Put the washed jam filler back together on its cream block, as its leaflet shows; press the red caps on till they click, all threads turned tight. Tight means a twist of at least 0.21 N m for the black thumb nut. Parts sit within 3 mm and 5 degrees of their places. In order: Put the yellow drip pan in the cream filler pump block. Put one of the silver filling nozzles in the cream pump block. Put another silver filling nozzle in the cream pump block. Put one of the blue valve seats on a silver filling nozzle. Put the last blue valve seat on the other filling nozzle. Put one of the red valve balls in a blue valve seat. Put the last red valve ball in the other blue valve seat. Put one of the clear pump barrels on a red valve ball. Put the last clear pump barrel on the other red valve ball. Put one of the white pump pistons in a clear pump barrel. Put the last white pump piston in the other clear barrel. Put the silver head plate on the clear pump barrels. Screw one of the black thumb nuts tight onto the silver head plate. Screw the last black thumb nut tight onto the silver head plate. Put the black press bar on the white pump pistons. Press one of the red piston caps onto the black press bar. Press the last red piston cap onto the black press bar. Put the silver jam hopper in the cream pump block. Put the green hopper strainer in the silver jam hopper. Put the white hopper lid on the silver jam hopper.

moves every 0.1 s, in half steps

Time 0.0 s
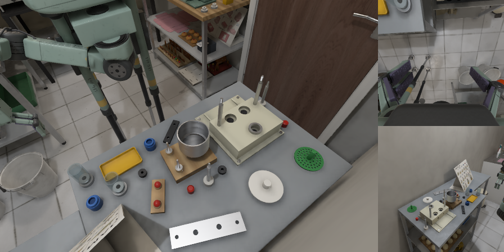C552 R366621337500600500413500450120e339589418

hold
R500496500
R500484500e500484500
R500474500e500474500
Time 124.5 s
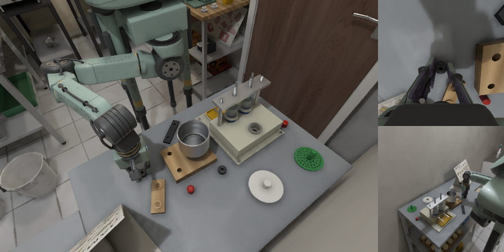C552 R454649322500600500595500532026e390600385

hold
hold
R501470502500498500500
R507436503e508468497
R522406506500494500500e518450487
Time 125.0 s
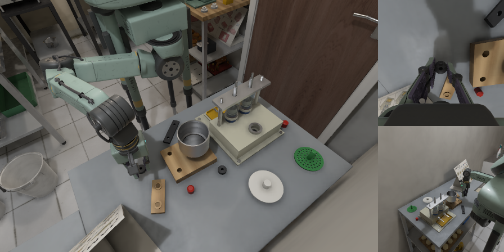C552 R455640323500600500594500533026e391597385

R540396511503490500500e528438477
R562398517506488501500e538438463
R579408525506486501500e546442455
R594418529506484501500e556440450
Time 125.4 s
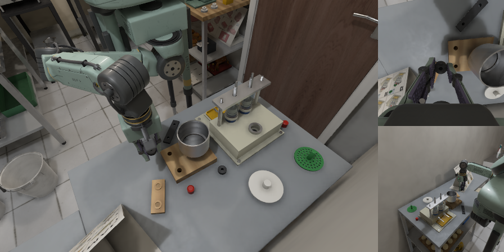C552 R468619327499600502591500542026e398584378

R599430532508484501500e562448446
R607436536508484501500e568462437
R608444541506484501500e572476432
R609450542506484501500e576470441
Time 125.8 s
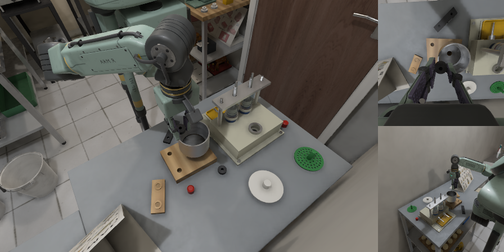C552 R491606335497600507585499552026e412575366

R610456547506484501500e582458453
R609460550503486500500e584456462
R607460554502486499500e590478450
R602462557502486499500e592484454
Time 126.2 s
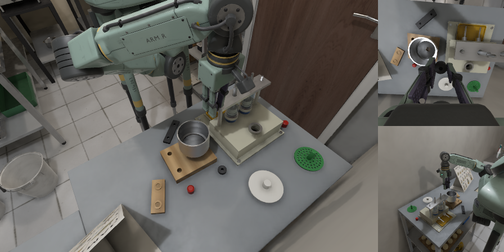C552 R511598344495600508580499560025e431568356

R603462564502488499500e601492455
R600464571499488498500e604494460
R594466576496488498500e603494468
R591470582495488496500e602488481
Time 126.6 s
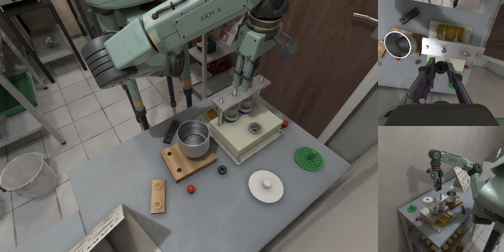C552 R534589361495600506573499568025e453565348

R586480589494490495500e600492488
R578504592493490493500e592500491
R570528588493490493500e585514488
R547556565495490493500
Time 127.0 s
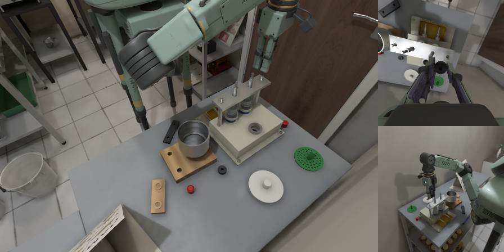C552 R550591379498600500568501573025e473565346

R522568534499492496500
R507550513500496497500
R501520502
hold
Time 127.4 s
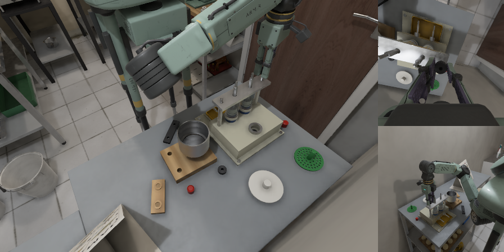C552 R552599382500600500566500575025e477569343

hold
hold
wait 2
R502502499
R502504499
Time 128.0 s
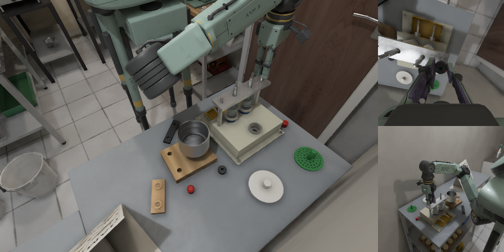C552 R552600382500600500566500575025e476569343

R502506499
R502508499
R502510499
R500510500e496498501
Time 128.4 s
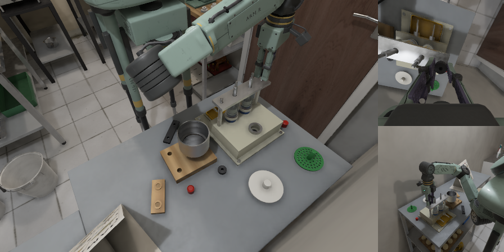C552 R552601381500600500566500575025e477570343

R500508500
R500508500
R500510500
R500510500
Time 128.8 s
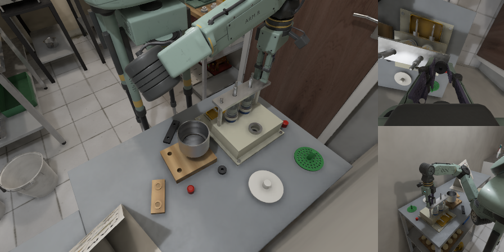C552 R552604381500600500566500575025e476570342

R500508500
R500508500
R500508500
hold
R500500500
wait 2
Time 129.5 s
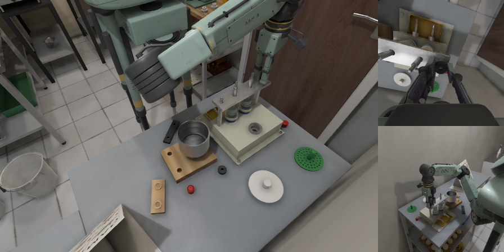C552 R552605382500600500566500575025e476571342

hold
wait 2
R499500498500548500500e497496502
R499502498500594500500e496498501
R499502498500616500500e497500500
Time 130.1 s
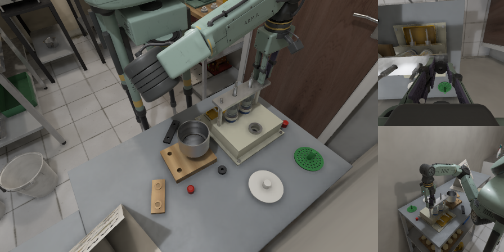C552 R552605382500600500586500550025e476571342

R499502498500618500500e500500500
R499502498500618500500e497496502
R499502498500620500500e497496502
R499502498500616500500e500500500
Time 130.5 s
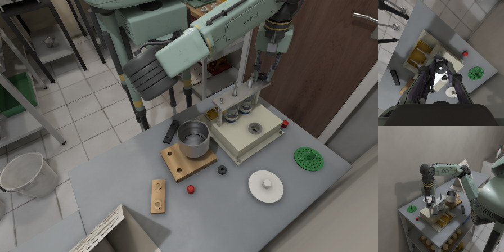C552 R552605381500600500594500466025e475570342

R499502498500616500500e502504499
R499502498500616500500e502504499
R497502500500620500500e500502500
R497502500500618500500e500500500
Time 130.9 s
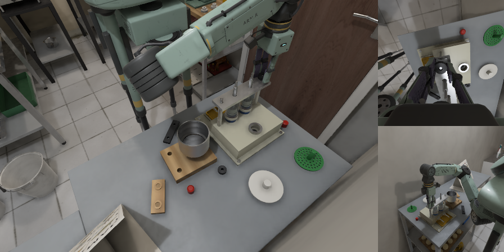C552 R552605381500600500537500407025e475570342

R497502500501618502500e500500500
R497502500501618502500e498498501
R498502501500616500500e498498501
R498502501500618500500e500500500
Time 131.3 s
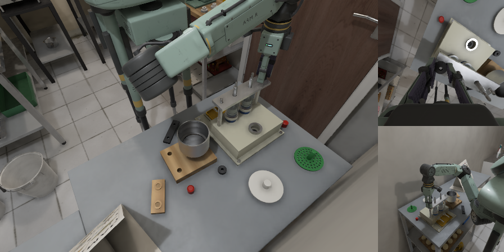C552 R552605382500600500454500411025e475570342

R500502500500618500500e500500500
R500502500500616500500e500500500
R500502500500616500500e502502499
R500502500500618500500e502502499
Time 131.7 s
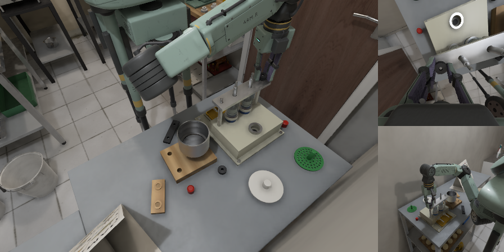C552 R552605382500600500401500488025e475570342

R500502500500620500500e503504498
R500502500500618500500e491484509
R500502500500610500500
R500502500500568500500
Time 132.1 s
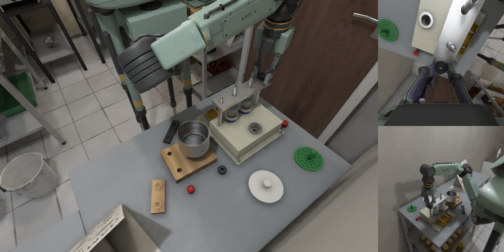C552 R552605382500600500422500563025e473566344

hold
hold
R499502498500500500500
R499502498500500500510
R500502500500500500508
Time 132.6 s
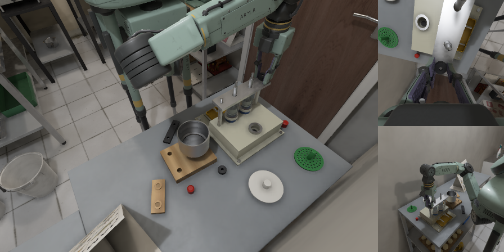C552 R552605382500600500426500567026e472565346

hold
hold
R500500500500490500500
R499500498500450500500
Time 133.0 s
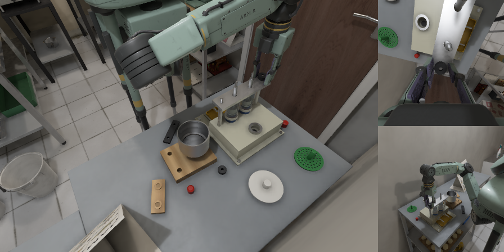C552 R552605382500600500424500565034e472565345

R499500498500408500500
R500500500500386500500
R500500500498380501500e543560474
R500500500498382501500e525532487
